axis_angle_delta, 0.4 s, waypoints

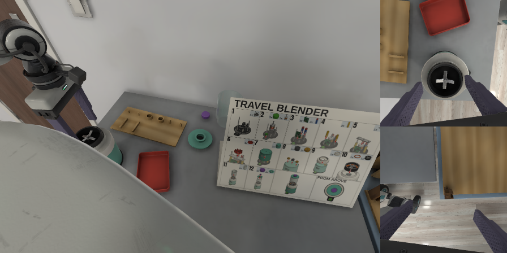R 329 -410 964, 0 0 -100, 18 -98 0, 128. L 230 503 948, 1 -1 -100, -85 -52 0, 89. Base. Head 36 49. Camera 133 46 1358, 53 39 -75, 59 -81 0

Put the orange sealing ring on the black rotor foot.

right position: 0.0 0.0 0.0
left position: 6.7 -0.8 0.0; rotation: -0.43 -0.20 0.88 4.1; gripper: 7.5
base: 0.0 0.0 0.0
